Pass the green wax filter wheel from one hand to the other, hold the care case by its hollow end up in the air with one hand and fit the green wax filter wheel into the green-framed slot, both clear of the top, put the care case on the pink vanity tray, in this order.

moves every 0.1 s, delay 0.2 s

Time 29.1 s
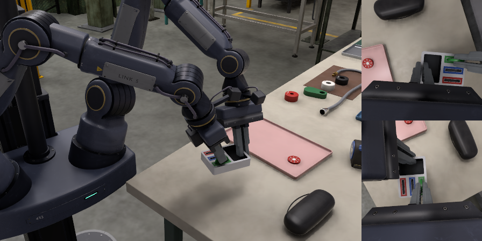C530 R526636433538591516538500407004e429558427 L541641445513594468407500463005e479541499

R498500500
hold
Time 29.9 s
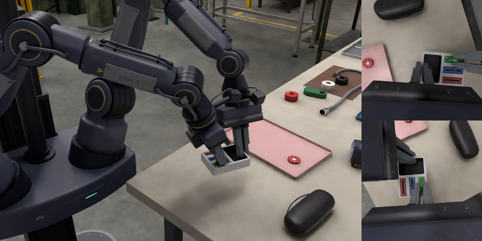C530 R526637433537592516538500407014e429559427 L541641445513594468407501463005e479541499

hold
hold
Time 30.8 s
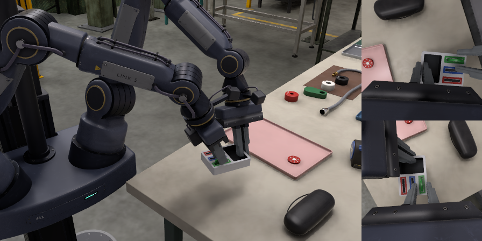C530 R525634433537591516538500407022e428557427 L541641445513594468407500463005e479541499

R471472489 L518500520
R471474489 L526501527
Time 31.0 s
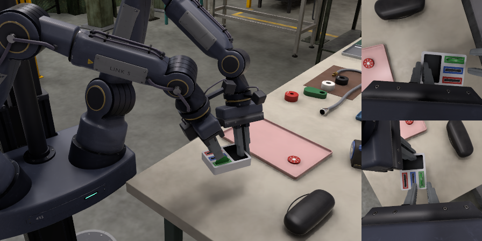C530 R521629432537591516538500407022e424553426 L542641446513594468407500463005e480541499

R480483493 L530501530
R489490496 L532502532
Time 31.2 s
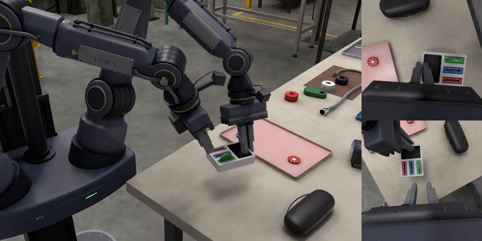C530 R515623429538591516538500407022e417549425 L546641450513594468407500463005e481541499

R495496498 L533502533
L532502533e522511500
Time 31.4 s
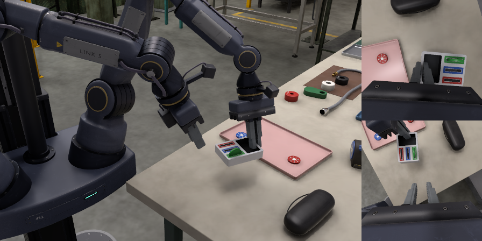C530 R510619427538591516538500407022e412546424 L552642456513594468407500463005e484542497

R498499500 L532501533
L532501533
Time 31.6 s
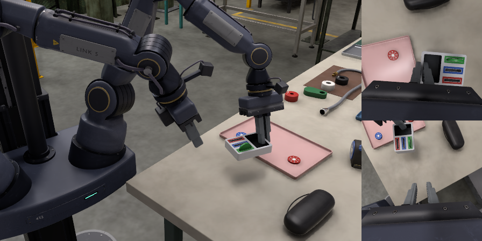C530 R510618427538591516538500408022e411545424 L560643463513594468407500463005e488544496

L531502531500500500500
L531502532
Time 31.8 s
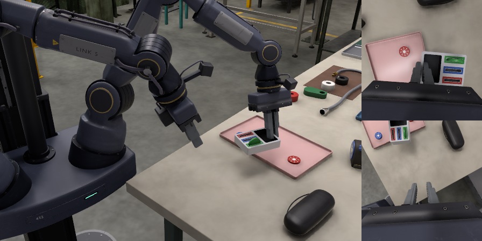C530 R509618427537591516538500407022e411545424 L567643470513594468407500463005e493547497

L529504529
L525507525
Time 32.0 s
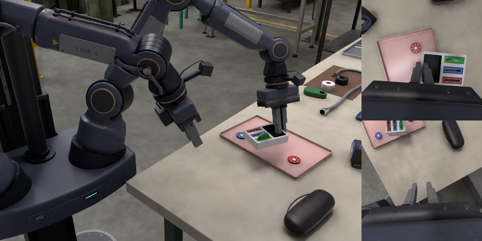C530 R509618427537591516538500407022e411545424 L575644477512594468407500463005e499550496

L515512516
L508515509
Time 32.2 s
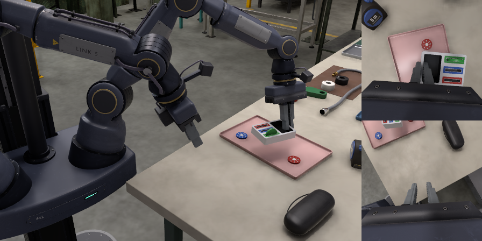C530 R509618427537591516538500407022e411545424 L581645484512594468407499463005e504554497

L502513504
L500509501
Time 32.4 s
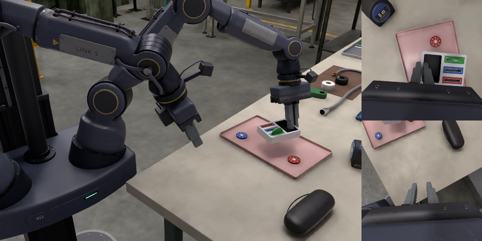C530 R509618427537591516538500407022e411545424 L585648488512594468407499463005e508558497

hold
hold
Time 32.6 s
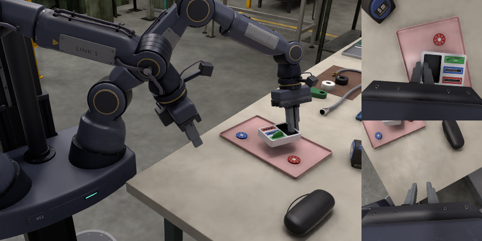C530 R509618427537591516538500407022e411545424 L586651489512594468407500463005e510559497

hold
L498499500
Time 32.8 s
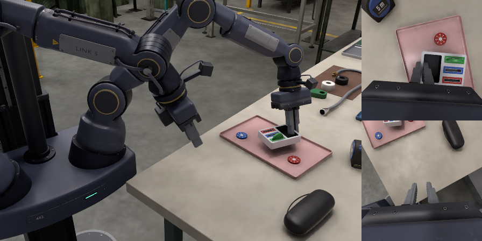C530 R509618427537591516538500407022e411545424 L587652489513594468407500463005e510560497

hold
L498500500
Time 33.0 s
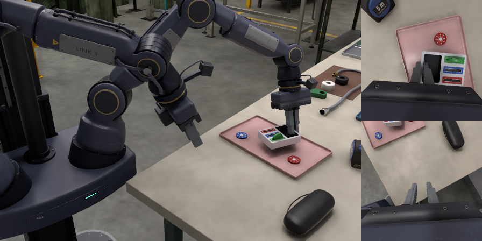C530 R509618427537591516538500407022e411545424 L587652489513594468407500463005e510560497

L499502500
L499506499
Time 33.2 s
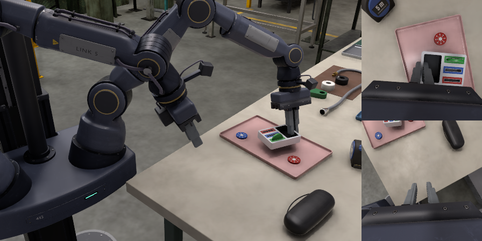C530 R509618427537591516538500407022e411545424 L586652489513594468407500463005e510560497

L499510499
L498510499
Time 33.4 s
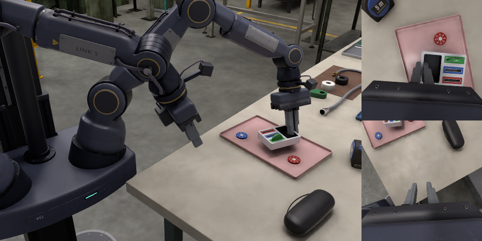C530 R509618427537591516538500407022e411545424 L586653488512594468407500463005e510560497

L498509500500500501500
L499506500
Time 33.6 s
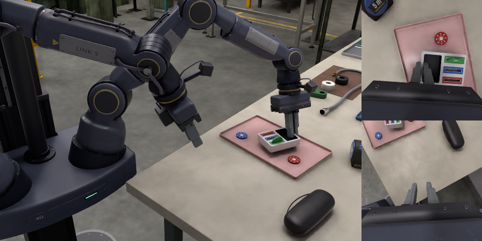C530 R509618427537591516538500407022e411545424 L586656488513594468407500463005e511561497

L499503501
hold
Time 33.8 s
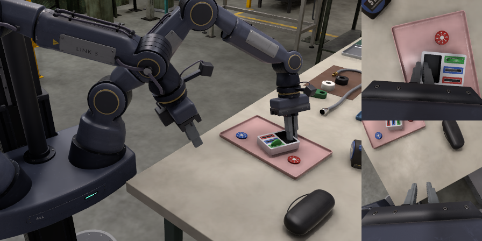C530 R509618427537591516538500407022e411545424 L586658488512594468407499463005e512562497

hold
L499500500
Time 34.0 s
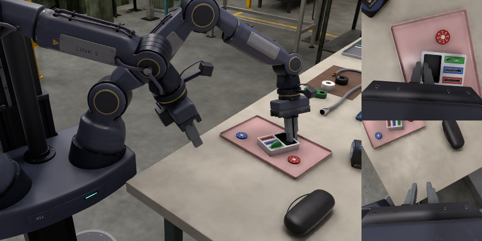C530 R509618427537591516538500407022e411545424 L586659488512594468407499463005e513562497

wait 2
L499500500500501500519
hold
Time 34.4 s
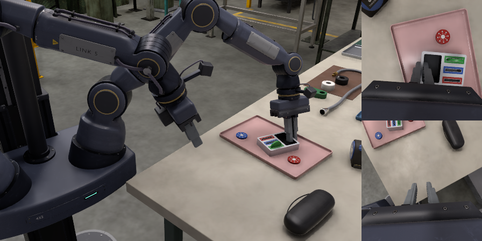C530 R509618427537591516538500407022e411545424 L586659488512594468407499463005e513563497

hold
hold
